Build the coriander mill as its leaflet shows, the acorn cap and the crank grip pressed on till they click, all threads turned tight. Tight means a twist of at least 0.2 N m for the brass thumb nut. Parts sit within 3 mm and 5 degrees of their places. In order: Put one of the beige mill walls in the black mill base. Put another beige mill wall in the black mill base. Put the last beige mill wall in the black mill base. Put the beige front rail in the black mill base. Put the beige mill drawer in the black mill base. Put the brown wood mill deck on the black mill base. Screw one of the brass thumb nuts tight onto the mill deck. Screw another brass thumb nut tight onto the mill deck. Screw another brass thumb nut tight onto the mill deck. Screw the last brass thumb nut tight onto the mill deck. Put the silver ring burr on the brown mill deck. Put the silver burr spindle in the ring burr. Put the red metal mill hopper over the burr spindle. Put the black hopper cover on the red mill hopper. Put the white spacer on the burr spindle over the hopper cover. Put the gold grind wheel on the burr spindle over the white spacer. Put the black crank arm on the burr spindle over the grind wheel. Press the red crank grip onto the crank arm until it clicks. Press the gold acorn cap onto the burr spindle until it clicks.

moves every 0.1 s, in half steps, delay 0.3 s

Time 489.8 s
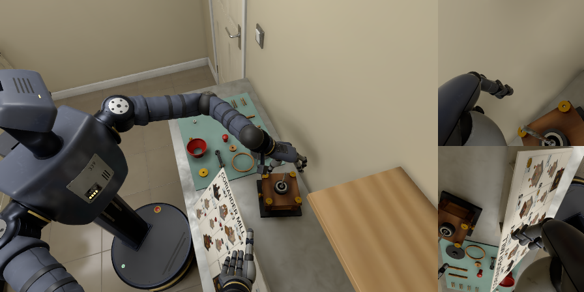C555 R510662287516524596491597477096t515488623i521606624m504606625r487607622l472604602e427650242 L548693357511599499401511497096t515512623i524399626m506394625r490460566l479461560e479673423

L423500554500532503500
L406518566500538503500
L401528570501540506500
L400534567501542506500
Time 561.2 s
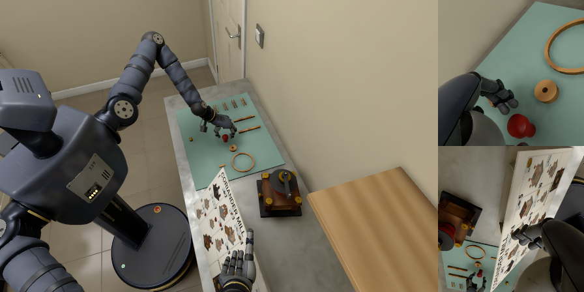C555 R510662287516524596491597477096t515488623i521606624m504606625r487607622l472604602e427650242 L492742435500600501400500496044t515483624i524424626m507425625r490459566l479461559e426636471

Lt500496500i500507500m500505500
Lt500496500i500507500m500505500
Lt500495500i500507500m500505500
Lt500500499i500501499m500505500
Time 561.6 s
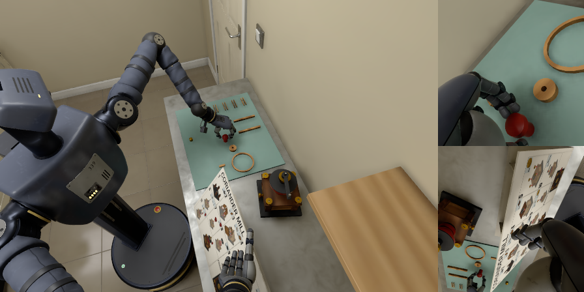C555 R510662287516524596491597477096t515488623i521606624m504606625r487607622l472604602e427650242 L493743435501600501400501496032t515478624i524431626m506431625r490459566l479461559e427637471

Lt500498500i500504499m500501500
Lt501490498i499507498m500503499r500500499l500500499
Lt502481496i499510498m499505497r500500497l500500497
Lt502476493i498511496m499508496l501500497
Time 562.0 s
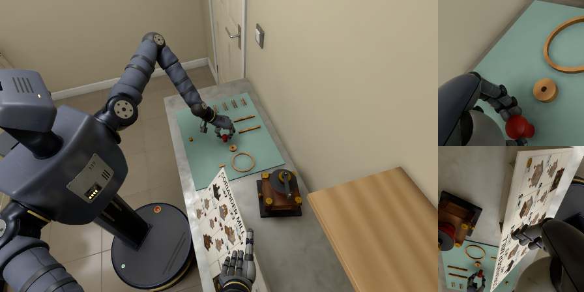C555 R510662287516524596491597477096t515488623i521606624m504606625r487607622l472604602e427650242 L493743435501600501400501496026t515477625i524436626m507436626r490459566l479461559e427637471

Lt502478494i498512496r500500497
L500498500i497513496m500509497r500500497l501499498
L501482498t503479494l501499498
L503464492r500500497l500500498
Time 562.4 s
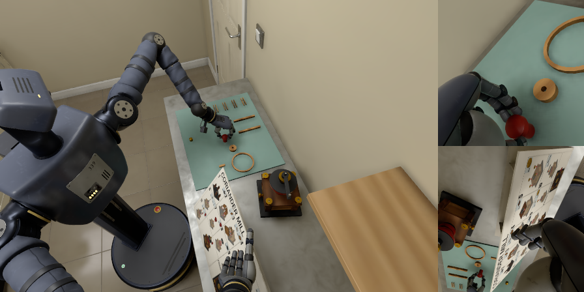C555 R510662287516524596491597477096t515488623i521606624m504606625r487607622l472604602e427650242 L493743435501600501400501496024t514475624i525436626m506437625r490459563l478461557e427637471

L514448473t503485496i498510497m500506498r500500497l500500498
L528438448502504501500l500500498
L542434426502506501500r500499497l500499498
L549434414502506501500t502484496l500499498
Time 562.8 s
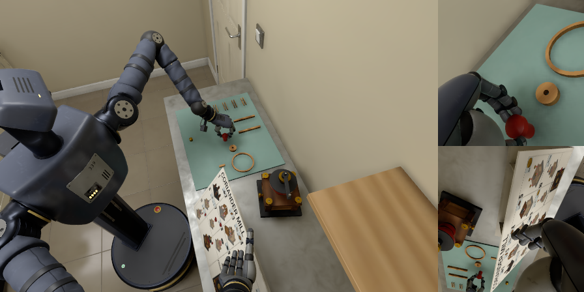C555 R510662287516524596491597477096t515488623i521606624m504606625r487607622l472604602e427650242 L493739435501600501400501496023t514475624i524436626m506437625r490459560l479460555e425634471

L554434408502508501500
L555436406503508500500
L555440406501508498500r499499499l500499499
L553442405501508498500t501484496
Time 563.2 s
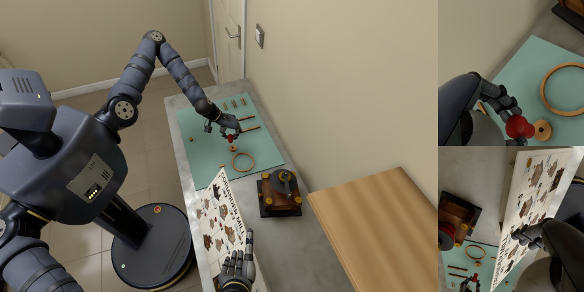C555 R510662287516524596491597477096t515488623i521606624m504606625r487607622l472604602e427650242 L501725420500600502400500499024t515475624i524436626m506437625r490459557l479459552e429635470

L555442403503508500500r499498499
L555442403503508500500
L555446403503508500500e591562424
L556448402501506498500e590544413
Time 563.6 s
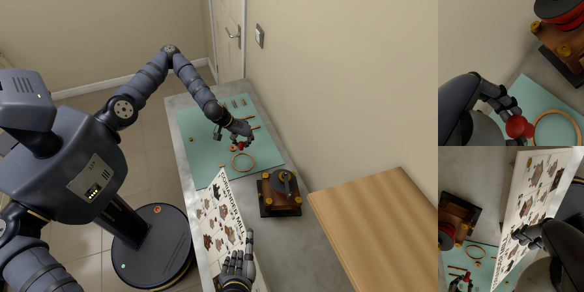C555 R510662287516524596491597477096t515488623i521606624m504606625r487607622l472604602e427650242 L513712399500600503400500506024t515475624i524436626m506437625r490458556l478458551e443651466

L557446400501506498500e586534402
L556448402503508500500
L556452402503508500500
L555454399501508498500t502483496i498511497
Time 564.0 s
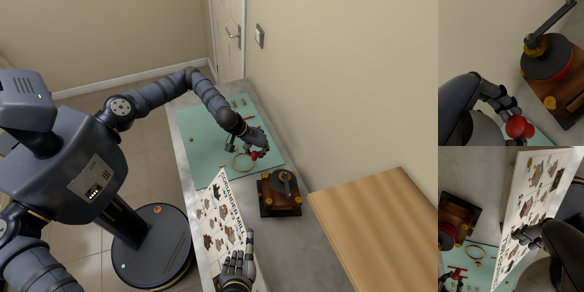C555 R510662287516524596491597477096t515488623i521606624m504606625r487607622l472604602e427650242 L525700378500600505401500511024t514475624i524436626m506437625r490457556l478458551e463665449

L555456399501508498500t502481495i498512496m500507497
L556462402502508497500t503479495i498513496m500508497
L549476414502506497500t503478494
L538490434500506497500
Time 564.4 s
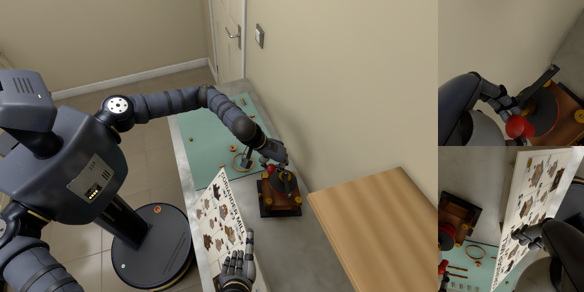C555 R510662287516524596491597477096t515488623i521606624m504606625r487607622l472604602e427650242 L538689356500600506402499517024t514475624i524436626m506437625r490457556l478458551e479668425

L524508463
L510522487
L503518500t502482495i498512496m500507497
Lt502485497i498511497m500506498
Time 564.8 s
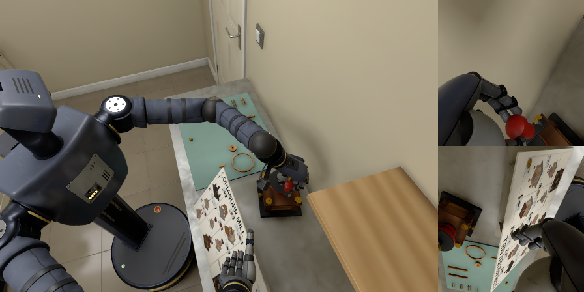C555 R510662286516524596491597477096t515488623i521606624m504606625r487607622l472604602e427650242 L548683337501600508403499523023t514475624i524437626m506437625r490457556l478458551e486664404

hold
hold
Lt503484496i498510497
L502504501501500498500
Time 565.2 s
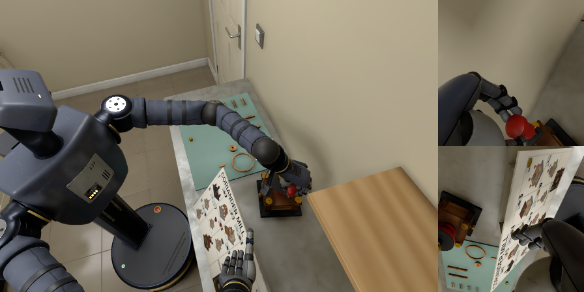C555 R510662287516524596491597477096t515488623i521606624m504606625r487607622l472604602e427650242 L550686335502600507403500523023t514475624i524437626m506437625r490457556l478458551e486665403

L502510501504500498500
L500512500e499498504
L500510500
L499510502
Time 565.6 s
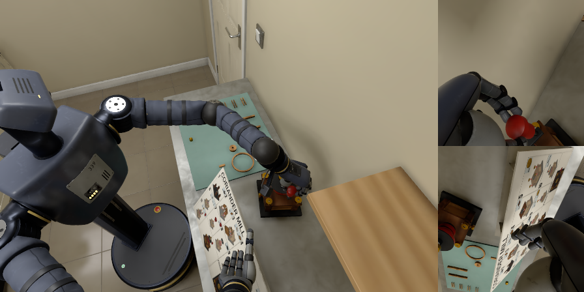C555 R510662287516524596491597477096t515488623i521606624m504606625r487607622l472604602e427650242 L550686335502600508403500523024t515476625i524437626m506437625r490457556l478458551e486665403

L499512502
L500510500
L500510500
L500512500
